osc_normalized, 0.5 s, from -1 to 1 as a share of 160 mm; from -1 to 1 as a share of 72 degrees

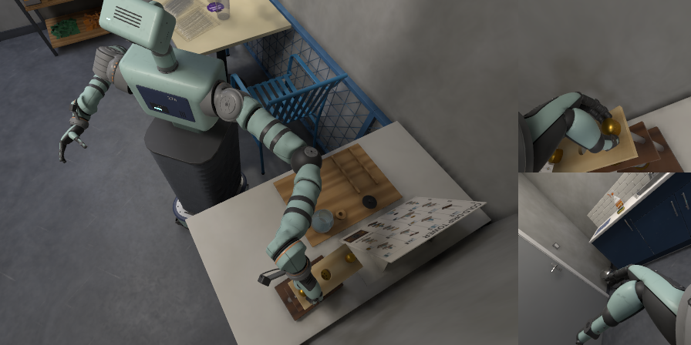R 297 -334 197, 67 73 -10, 69 -67 -28, 81, tips 13 -10 103, 18 89 104, 3 90 105. L 510 604 304, 0 -1 -100, -36 -93 1, 24, tips 11 -20 104, 20 -58 105, 6 -56 104. Base. Camera 628 492 1115, -46 -13 -88, -31 95 3

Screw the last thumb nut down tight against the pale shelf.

[0.003, -0.004, -0.003, 0.000, 0.000, 0.000, -1.00, 0.000, 0.000, 0.000, 0.000, 0.000, 0.000, 0.000, 0.000, 0.000, 0.002, -0.007, 0.002, 0.000, -0.002, 0.040, 0.93, 0.019, -0.158, -0.061, -0.010, 0.078, -0.025, -0.005, 0.082, -0.026, 0.000, 0.000, 0.000]
